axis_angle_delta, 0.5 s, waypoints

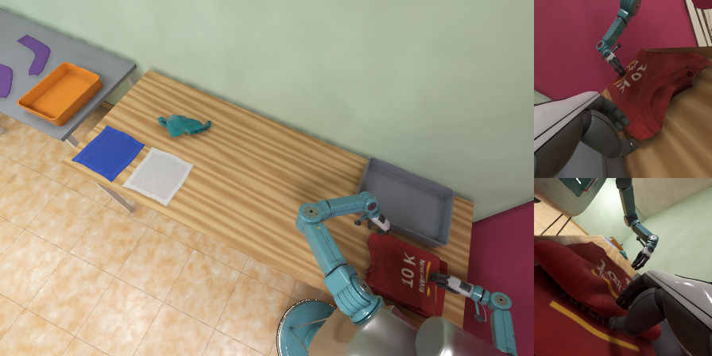R 507 -59 61, -8 39 -92, -19 90 40, 25, tips 15 27 125, 21 66 126, 4 67 126. L 456 284 106, 4 -8 -100, -38 92 -9, 26, tips 15 -27 124, 21 -67 125, 5 -67 125. Base. Camera -213 437 1296, 35 28 -90, 74 -66 8

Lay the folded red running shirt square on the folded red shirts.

right position: 0.0 0.5 -0.2; rotation: 0.97 0.26 -0.01 4.2; gripper: 0.4; thumb: 0.0 1.0 0.0; index: 0.0 -1.3 0.0; middle: 0.0 -1.1 0.0
left position: 0.0 0.0 0.0; gripper: 2.6; thumb: 0.0 0.0 0.0; index: 0.0 0.0 0.0; middle: 0.0 0.0 0.0
